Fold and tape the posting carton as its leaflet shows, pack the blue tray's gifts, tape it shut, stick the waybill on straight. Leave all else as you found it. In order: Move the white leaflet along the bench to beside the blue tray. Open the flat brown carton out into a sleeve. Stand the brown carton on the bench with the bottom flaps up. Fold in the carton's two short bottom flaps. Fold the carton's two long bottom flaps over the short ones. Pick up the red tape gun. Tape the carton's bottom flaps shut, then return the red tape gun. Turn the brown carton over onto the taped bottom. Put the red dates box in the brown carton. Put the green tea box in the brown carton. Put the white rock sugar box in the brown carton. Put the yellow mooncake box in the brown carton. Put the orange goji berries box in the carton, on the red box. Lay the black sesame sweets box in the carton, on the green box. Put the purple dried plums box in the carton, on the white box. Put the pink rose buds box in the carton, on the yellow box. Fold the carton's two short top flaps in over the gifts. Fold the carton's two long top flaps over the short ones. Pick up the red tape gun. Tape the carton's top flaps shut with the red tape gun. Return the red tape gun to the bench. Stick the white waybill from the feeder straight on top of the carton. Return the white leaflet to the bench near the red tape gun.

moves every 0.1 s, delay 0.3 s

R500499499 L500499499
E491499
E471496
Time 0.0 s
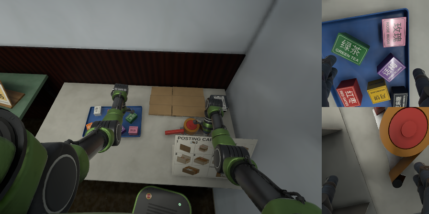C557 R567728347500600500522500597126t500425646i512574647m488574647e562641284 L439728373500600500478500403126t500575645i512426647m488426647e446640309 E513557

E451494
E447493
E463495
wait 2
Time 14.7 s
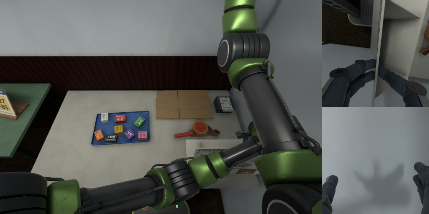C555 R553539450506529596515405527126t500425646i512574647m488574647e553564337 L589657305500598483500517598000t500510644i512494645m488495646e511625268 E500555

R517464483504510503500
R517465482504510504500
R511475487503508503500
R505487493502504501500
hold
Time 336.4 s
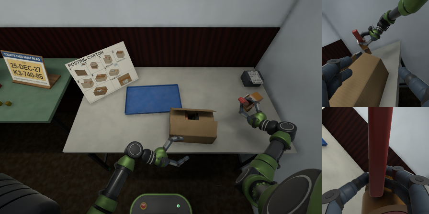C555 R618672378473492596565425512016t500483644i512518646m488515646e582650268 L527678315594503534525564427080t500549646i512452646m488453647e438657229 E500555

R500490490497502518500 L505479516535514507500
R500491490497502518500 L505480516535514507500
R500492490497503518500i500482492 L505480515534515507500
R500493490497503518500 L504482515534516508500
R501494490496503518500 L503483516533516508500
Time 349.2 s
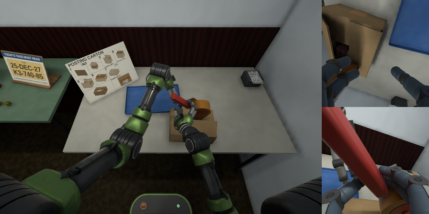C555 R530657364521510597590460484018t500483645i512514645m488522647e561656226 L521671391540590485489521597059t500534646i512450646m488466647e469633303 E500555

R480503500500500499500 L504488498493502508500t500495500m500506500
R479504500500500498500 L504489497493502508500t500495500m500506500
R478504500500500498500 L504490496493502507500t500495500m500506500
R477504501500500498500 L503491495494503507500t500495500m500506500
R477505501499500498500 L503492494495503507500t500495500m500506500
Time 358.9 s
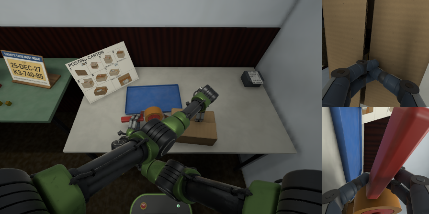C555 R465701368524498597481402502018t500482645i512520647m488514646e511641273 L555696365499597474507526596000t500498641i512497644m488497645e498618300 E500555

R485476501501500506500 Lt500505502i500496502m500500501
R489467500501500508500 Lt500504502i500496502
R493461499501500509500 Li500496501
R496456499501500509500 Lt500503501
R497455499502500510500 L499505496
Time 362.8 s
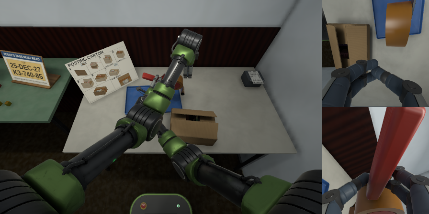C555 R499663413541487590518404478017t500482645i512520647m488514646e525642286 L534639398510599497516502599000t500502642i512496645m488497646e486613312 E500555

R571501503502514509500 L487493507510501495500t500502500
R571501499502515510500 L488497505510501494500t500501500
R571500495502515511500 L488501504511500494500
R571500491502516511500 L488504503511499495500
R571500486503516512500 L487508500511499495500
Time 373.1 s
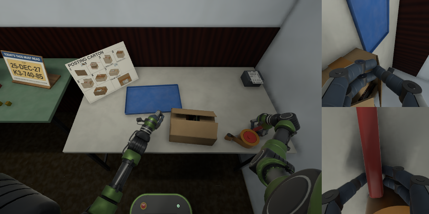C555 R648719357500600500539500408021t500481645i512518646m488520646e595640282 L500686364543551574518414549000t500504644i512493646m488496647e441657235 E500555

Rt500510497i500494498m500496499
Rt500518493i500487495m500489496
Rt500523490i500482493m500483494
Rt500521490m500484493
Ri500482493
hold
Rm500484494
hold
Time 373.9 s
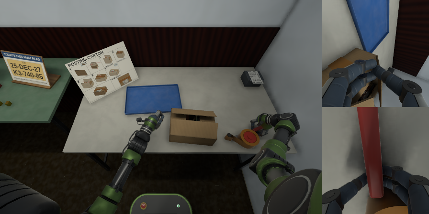C555 R648719357500600500539500408016t500483645i512517646m488517646e595640282 L500686364543551574518414549000t500504644i512493646m488496647e441657235 E500555

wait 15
R499497499501499499500
R499489499506495495500
R499479498512491490500
R498471497516488486500
R497469496517487484500
R497468496517486484500t500518492i500480492m500483493
R498468497517486484500
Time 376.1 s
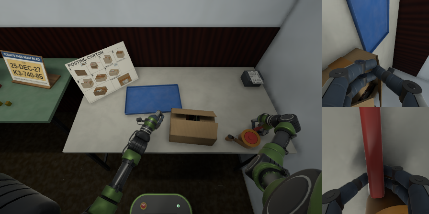C555 R648714357510599512548506412016t500484644i512517647m488517646e589645276 L499686364543551574518414549000t500504644i512493646m488496647e440657234 E500555

R499468498517486484500
R498469497517486484500
R498470497517486485500
R498471497517486485500
R499472497517486484500
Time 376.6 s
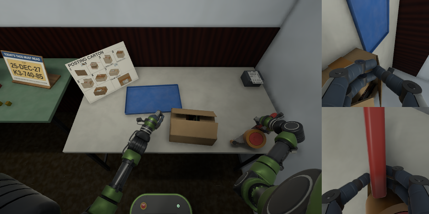C555 R648701357526588539566513426016t500485644i512518647m488518647e580651266 L500686364543551574518414549000t500504644i512493646m488496647e441657235 E500555

R499473497517486484500t500517494i500479491m500481492
R499475497517486484500
R500477498517487484500
R499479498517487484500
R499480498517487484500
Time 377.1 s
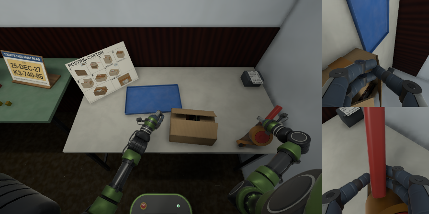C555 R647689357533567567583513446016t500485644i512518647m488517647e575655259 L500686364543551574518414549000t500504644i512493646m488496647e441657235 E500555

R500479498515487485500
R500477498514489487500
R500471498511493491500
R499468498509496494500
R498469498513499494500
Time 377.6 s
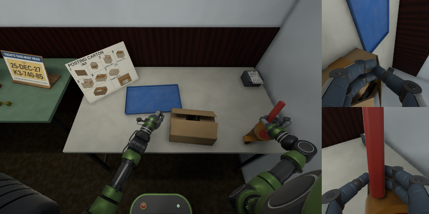C555 R648678357529537588595502468016t500484645i512517647m488517647e575655256 L500686364543551574518414549000t500504644i512493646m488496647e441657235 E500555

R498473498518500493500
R498478499523500493500
R500481499524500493500
R500488499517500495500
R500493498t500519491i500481492m500484493
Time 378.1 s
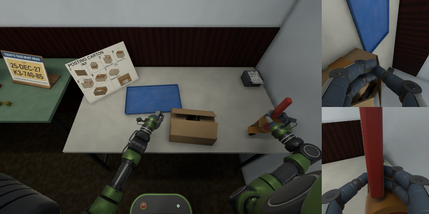C555 R647666357529516594596500471016t500483645i512517646m488516646e574655255 L500686364543551574518414549000t500504644i512493646m488496647e441657235 E500555

hold
hold
hold
R496495505502500503500 L497496512495497499500t500500501
R494493509504500507500 L495493525490493499500t500511503i500490502m500491502
R491497508505496513500 L492485536484489500500t500527504i500479503m500477503
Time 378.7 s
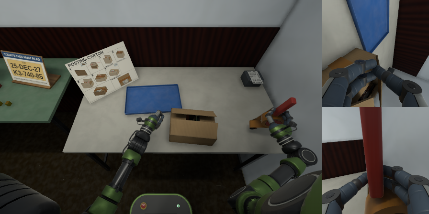C555 R648662356529497596596500471016t500483645i512516646m488516646e574655255 L500686364543551574518414549000t500504644i512493646m488496647e441657235 E500555

R490506502504492517500 L492481535480488500500t500538502i500465502m500463501
R489513493504490519500 L497473525477489498500t500535498i500472500
R488517487504490519500 L505468512476492496500t500522497i500477498m500479498
R486518484505492519500 L518465497474496494500m500486498
R484519485505495519500 L530466485472500492500
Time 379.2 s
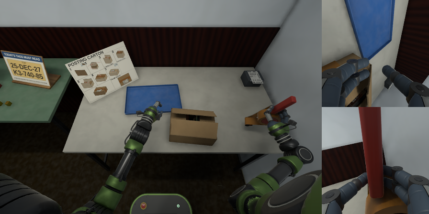C555 R645663359524496597596518477016t500483645i512516646m488516646e575655256 L497681376534565567510426567047t500534648i512469649m488470649e446658247 E500555

R481520489503498519500 L540473476470504491500t500501500m500495499
R479521493502499519500 L546482471468506491500
R475522497499498520500 L546496471467504494500
R472523499498496520500 L544508475466501497500
R473521499496493518500 L534517482470498501500
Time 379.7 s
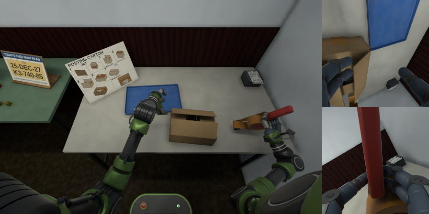C555 R639671354517496599589544487016t500483645i512516646m488517646e574655255 L507669374539582541501455589080t500549645i512452647m488452647e451656259 E500555

R476516499497492514500 L524520489477496503500
R484509499498494508500 L512515494486496503500
R491503499499497504500
hold
hold
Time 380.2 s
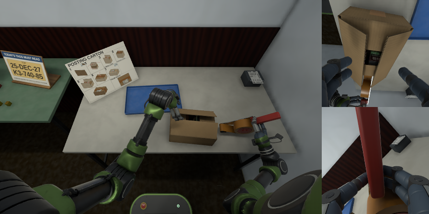C555 R628682353510504599574567490016t500484644i512516646m488517646e569656253 L525673363543590500500500600080t500549645i512452646m488452647e461651274 E500555

hold
R500498499t500518493m500482492
hold
hold
R500497499 L499499499
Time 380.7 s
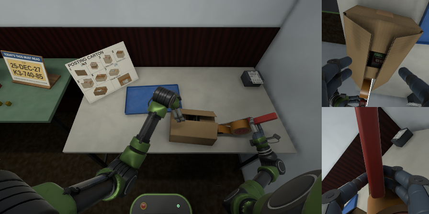C555 R626683353507505600572569492016t500484644i512516646m488517646e569656253 L526675362542591495498506600080t500549645i512452646m488452647e462650276 E500555

hold
R500498499
hold
hold
hold
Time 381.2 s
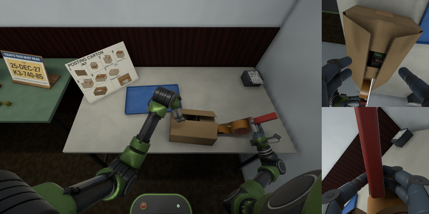C555 R626683353507505600572569492016t500483645i512516646m488517646e569656253 L526675362542591495498506600080t500549645i512452646m488452647e462650276 E500555

L499510499
L499522499
R499497499500501501500 L499530499
L499531499500501500500
R500498499 L499530499
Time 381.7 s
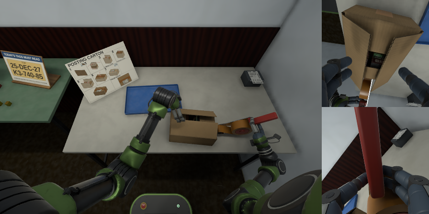C555 R626683353507505600572569492016t500483645i512516646m488517646e569656253 L526677363542591495498506600080t500549645i512452646m488452647e462650276 E500555

R500498499499500500500 L499528499
L500524499
L499522498
L499520498t500500501
R498499500500500501500 L498519498t500500501i500501501
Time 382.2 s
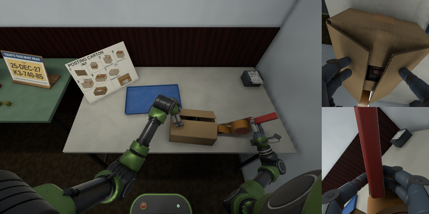C555 R627683353508506600571569490016t500483645i512516646m488517646e569656253 L527691363542591495499506600081t500549645i512451646m488452647e461651274 E500555

R495499500501501506500 L498515498i500501501
R492498501501501511500 Li500500501
R490498501501501514500
R488498501501501515500 Lt500503500
R488498501501501516500
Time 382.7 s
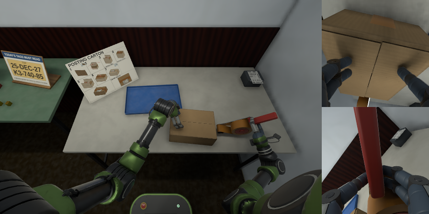C555 R626683354508506599567573490016t500483645i512516646m488517646e568657253 L527695364542590496499505600078t500547646i512452646m488452647e461652274 E500555

R489498501502501515500 Lt500504500
R491498500501500511500
Rt500517493i500483492m500478491
Lt500505500
Li500500501
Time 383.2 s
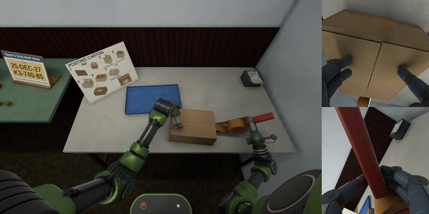C555 R622683355508506599551585491017t500484645i512515646m488520646e564657251 L527695364542590496499505600078t500547645i512452646m488452647e461652274 E500555

hold
Lt500506500
R497499500501500504500
R498499500501500506500
R498500500501501508500
R497498500500501509500 L499509498t500506501
R496493500500500507500i500485493m500478491 Lt500507501
R495486500
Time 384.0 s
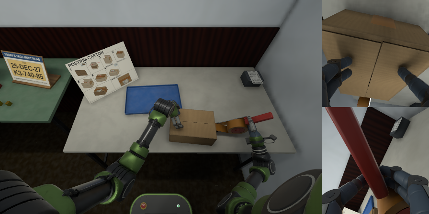C555 R621682355508506600548587491017t500483645i512514646m488521646e563657251 L527695364542591496499505600079t500548645i512453646m488452647e461652274 E500555

R496482500 Li500499501
R495480501 Lt500508500
R494480501 Lt500508499
R493480501500500501500 Li500498501
R490481501500500499500
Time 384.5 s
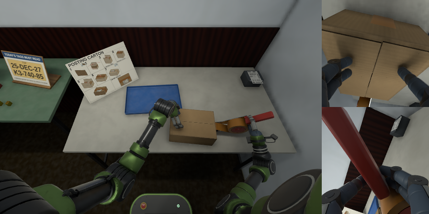C555 R621678355508506599543590491018t500484645i512515646m488523647e560658249 L527695364542591496499505600079t500548646i512453647m488452647e461652274 E500555

R487481501500500497500
R484482501500500495500 Li500498501
R482482501500500493500
R480483502499500491500 Lt500505500
R479483502499500490500
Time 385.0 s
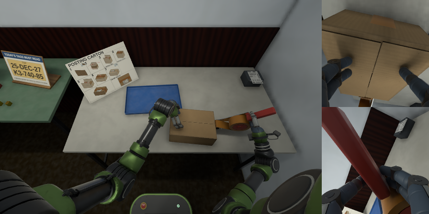C555 R618670355509506599548587490019t500483645i512514646m488524647e556658246 L527695364542591496500505600081t500550645i512452647m488452647e461652274 E500555

R478483502499500490500
R478483502500500490500 Lt500504500
R477484502500500490500 Li500497501
R477484502499500489500
R477485502499500489500t500517494i500486495m500474491
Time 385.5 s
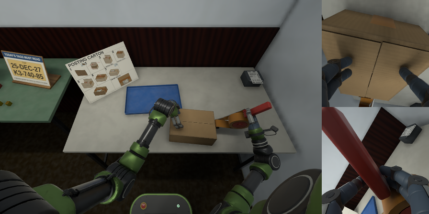C555 R611663356510507599562578489019t500483645i512514645m488524647e553658243 L527695364542591496500505600081t500550645i512452647m488452647e461652274 E500555

R477486502499500489500 Lt500504500
R476487502499500489500
R475489502499499489500
R475491502499499489500 Lt500503500
R474492503499500489500
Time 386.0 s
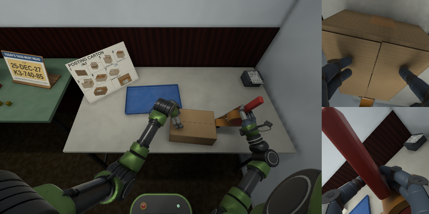C555 R602656357512506599578561487019t500483645i512515646m488524647e548657237 L527695364542591496500505600081t500550645i512452647m488452647e461652274 E500555

R474493502499500488500
R473493502499500488500
R473494502499499488500
R474494502499499488500 Lt500503500i500497500
R474495503499499488500
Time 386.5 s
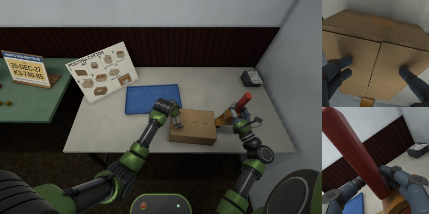C555 R593653358513506599588544485019t500483645i512515646m488524647e546657233 L527695364542591495500505600081t500550645i512452647m488452647e461652274 E500555

R474497502499500488500
R473499502499500488500 Lt500503500
R473500502499500488500
R473502502499499488500
R473503502498499488500
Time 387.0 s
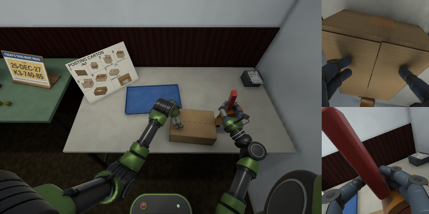C555 R582651359514505599596523485019t500483645i512514646m488524647e545656228 L527695364542591496499505600081t500549645i512452646m488452647e461652274 E500555

R474504502498500488500 Lt500502500
R474504502499500488500
R474504502499500488500 Li500498501
R473503503499499489500t500518493i500487495m500474490
R473503503499499491500
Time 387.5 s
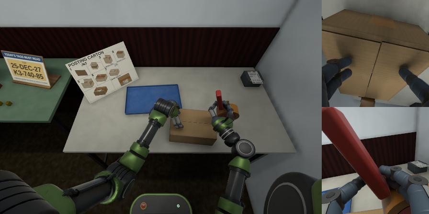C555 R570652360516504599599499484019t500483645i512514646m488524647e546655222 L527695364542591496499505600081t500550645i512452646m488452647e461652274 E500555

R474504503499500492500m500472489
R474504502499500494500
R474504502499500495500t500518492m500474490
R474504502499499497500
R474505502499500498500 Lt500501501
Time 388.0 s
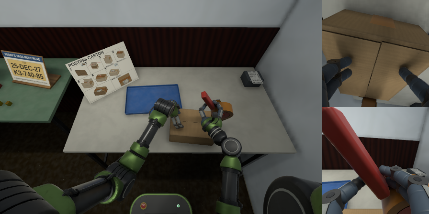C555 R559654361516503599597481485019t500483646i512514646m488524647e550654219 L527695364542590496500505600081t500550645i512452646m488452647e461652274 E500555

R475505502499500499500
R477504502 L498508497
R484504501 L499501497i500498501
R491503501500499501500 L499492497
L499484498i500499501
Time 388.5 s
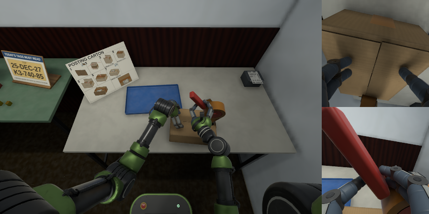C555 R549654362516502599595474485019t500483645i512514646m488523647e554654219 L527695364543590496499505600081t500550646i512452647m488452647e461652274 E500555

L499477499t500495500i500505500m500503500
Ri500488496 L499482499t500489499i500510499m500508500
Lt500499499i500500499m500500499
Lm500498500
Rm500473489 Lt500505500m500496500
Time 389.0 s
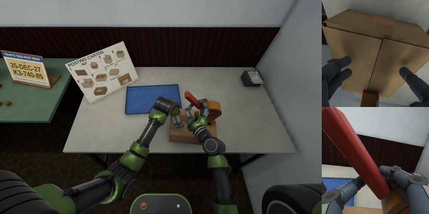C555 R545655362516502599595472486019t500483645i512514646m488523647e556654218 L527690363542591495499506600078t500548646i512453647m488453647e462651274 E500555

Li500498500
L498499502t500495500i500504500m500505500
R494503499499500501500 L492493516499499501500i500505500m500505500
R488504500 L485487532499498502500t500495500i500505500m500505500
R484505501499500500500 L482483542498497502500t500495500i500505500m500505500
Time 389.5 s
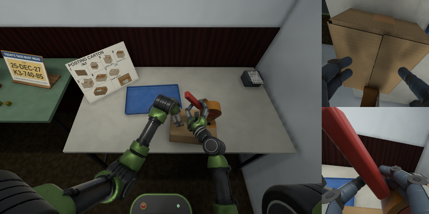C555 R545655362515502599595473486019t500483645i512514646m488523647e556654218 L527688363542591495499506600079t500549645i512452647m488453647e462651274 E500555

R483505501500501500500 L483483542497498503500t500495500i500505500m500505500
R483504501500500500500 L486482538496498503500t500495500i500505500m500505500
R483504500500500500500 L488482532496498503500t500495500i500505500m500505500
R483504500500500500500 L491482527496498503500t500495500i500505500m500505500
R483504500500500500500 L494482522496498503500t500495500i500505500m500505500
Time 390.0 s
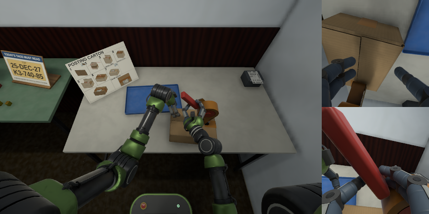C555 R541655363516503599594470486019t500482645i512514646m488523647e558655219 L521683376540591494496509600064t500541645i512459647m488460647e464646285 E500555

R482504501500500500500 L496483518496499503500t500495500i500505500m500505500
R482504501 L497484515496499504500t500495500i500505500m500505500
R482504501500500500500 L499485512496499504500t500495500i500505500m500505500
R481504500499500500500 L500485509496499504500t500495500i500505500m500505500
R480504500500500499500i500490496m500474489 L501486507496500504500t500495500i500505500m500505500
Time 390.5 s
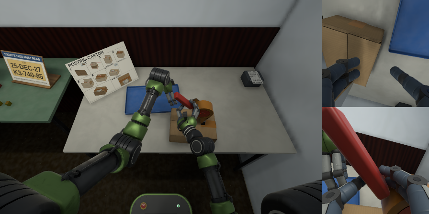C555 R534656363516502599593466485019t500482645i512514646m488523647e560655222 L518676388536593488493515599050t500534645i512466647m488467647e467637299 E500555

R479505501500499499500 L501487505496500505500t500495500i500505500m500505500
R479506501500499499500 L502488503495500505500t500495500i500505500m500505500
R478506501499500499500 L502489501495500505500t500495500i500505500m500505500
R478506501499500499500 L503490500496500505500t500495500i500505500m500505500
R477506501500500499500 L502491499496501506500t500495500i500505500m500505500
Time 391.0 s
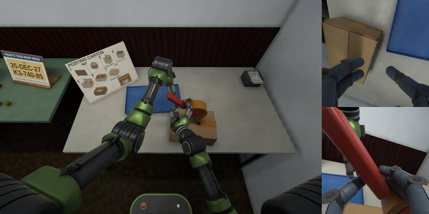C555 R525658364516502599591462485019t500482645i512514646m488523647e562656225 L517670393530594482492521597036t500526645i512473647m488474647e470629307 E500555

R478506501500500499500 L502492498496501506500t500495500i500505500m500505500
R478506501500500499500 L503492497496501506500t500495500i500505500m500505500
R478506501499500499500 L503494496497501506500t500495500i500505500m500505500
R478506501499500499500 L503494496497501506500t500495500i500505500m500505500
R477506501500500499500 L502496495497501506500t500495500i500505500m500506500
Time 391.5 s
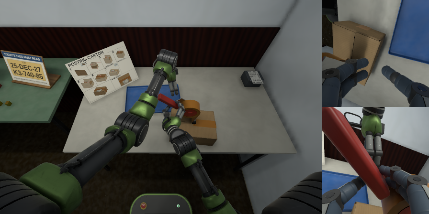C555 R515660365517501599589457486019t500482645i512514646m488523647e561657232 L519665393521594475490528595019t500518645i512481647m488482647e475621312 E500555

R477506501500500499500 L502497495497501506500t500495500i500506500m500506500
R478506501500499498500 L503499494498502506500t500495500i500506500m500506500
R478506501500499498500 L503500494498502507500t500495500i500506500m500506500
R479506501500500499500 L504501493498502507500t500495500i500506500m500505500
R478505501500500499500 L505502492498502507500t500497499i500503499m500503499
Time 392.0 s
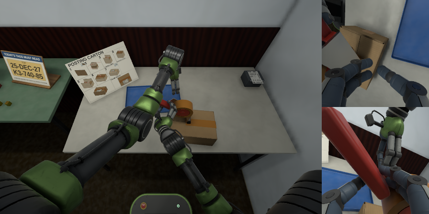C555 R505662366517501599586451486019t500482645i512514646m488523647e559658237 L520664391512595470489532594004t500510645i512489647m488490647e479617314 E500555

R478505502499500499500 L506503492499502506500t500491496i500508497m500508497
R478506502499500499500 L506504492500502506500t500484491i500513493m500514493
R479506502500500499500 L507506490500502506500t500483491i500514493m500514493
R478505501500500499500 L508507490500502506500t500491495i500508496m500508496
R479505501500500499500 L509509489500502506500t500498500i500502500m500503499
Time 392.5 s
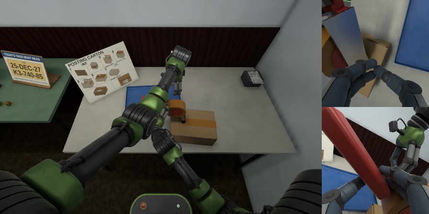C555 R497664367517501599583446487019t500482645i512514646m488523647e556658242 L521665388502594467488533594000t500505645i512495646m488495646e482614314 E500555

R478504501500500499500 L510510489500503506500t500501501i500499501m500501500
R479505501500500499500 L511511488501503506500t500501500m500501500
R478504501500500498500 L511511487502503506500m500501500
R480505501499500497500 L512512486502503506500
R482505501499500495500 L513513485502503505500i500501499m500501499
